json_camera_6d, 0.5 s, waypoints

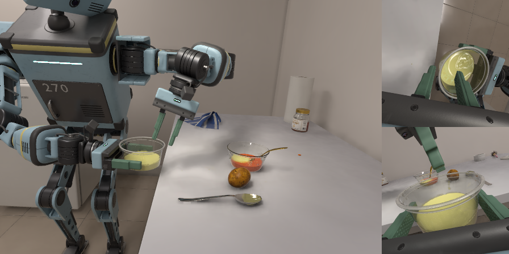R -131 81 701, 99 8 -10, -11 28 -95, 103. L -72 29 680, -36 93 11, -93 -36 -3, 35. Camera 1074, 5 -96 -28
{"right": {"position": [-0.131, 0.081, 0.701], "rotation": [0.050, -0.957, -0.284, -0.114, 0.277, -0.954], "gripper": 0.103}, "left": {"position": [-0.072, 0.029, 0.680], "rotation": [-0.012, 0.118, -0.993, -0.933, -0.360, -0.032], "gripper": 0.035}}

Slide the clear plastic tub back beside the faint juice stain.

{"right": {"position": [-0.131, 0.081, 0.701], "rotation": [0.048, -0.958, -0.284, -0.113, 0.277, -0.954], "gripper": 0.097}, "left": {"position": [-0.072, 0.045, 0.685], "rotation": [-0.010, 0.119, -0.993, -0.933, -0.358, -0.034], "gripper": 0.028}}
